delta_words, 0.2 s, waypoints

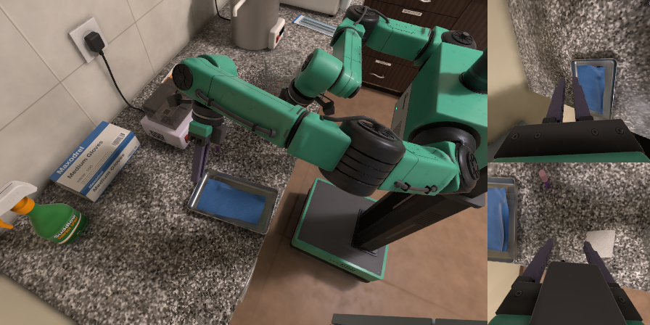R 82 552 440, -34 94 4, 33 8 94, 62. L -104 499 268, -23 86 -46, 29 51 81, 14. Camera 1485, 0 86 52, 100 0 0

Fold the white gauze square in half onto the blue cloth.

R right 11 down 10 away 45 tipaway 5 tipright 1 L up 1 tipaway 0
